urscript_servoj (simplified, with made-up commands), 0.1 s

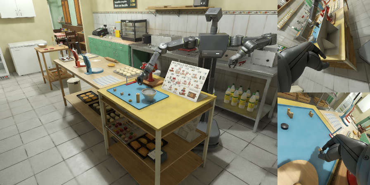R joints 71 71 -104 56 63 -70 113, 403 -691 68, 1 0 -100, -39 -92 0, 2, tips 13 29 105, 14 50 106, 6 38 53, -8 35 48, -18 35 43. L joints 106 48 -104 102 127 -59 -49, 476 107 293, 0 0 -100, 5 100 0, 7, tips 12 -26 104, 13 -53 105, 5 -37 62, -8 -34 55, -18 -33 50. Torso joints 849. Base. Camera 2073 -355 765, -89 -19 -42, -19 98 -3
right: servoj([1.2478, 1.2394, -1.8111, 0.9840, 1.1078, -1.2157, 1.9698])
right: rq_move(248)
right: set_thumb([0.013, 0.029, 0.105])
right: set_index([0.014, 0.050, 0.106])
right: set_middle([0.006, 0.038, 0.053])
right: set_ring([-0.008, 0.035, 0.048])
right: set_little([-0.018, 0.035, 0.043])
left: servoj([1.8583, 0.8299, -1.8210, 1.7775, 2.2237, -1.0253, -0.8536])
left: rq_move(234)
left: set_thumb([0.012, -0.026, 0.104])
left: set_index([0.013, -0.053, 0.105])
left: set_middle([0.005, -0.037, 0.062])
left: set_ring([-0.008, -0.034, 0.055])
left: set_little([-0.018, -0.033, 0.050])
set_torso([0.849])
set_base([0.000, 0.000, 0.0000])

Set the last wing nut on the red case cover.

right: servoj([1.2548, 1.2424, -1.8074, 0.9843, 1.1076, -1.2238, 1.9616])
right: rq_move(255)
right: set_thumb([0.016, 0.045, 0.099])
right: set_index([0.016, 0.034, 0.100])
right: set_little([-0.018, 0.034, 0.043])
left: set_thumb([0.012, -0.025, 0.104])
left: set_index([0.012, -0.053, 0.105])
left: set_middle([0.005, -0.036, 0.062])
left: set_little([-0.018, -0.033, 0.049])
set_base([0.000, 0.000, 0.0001])
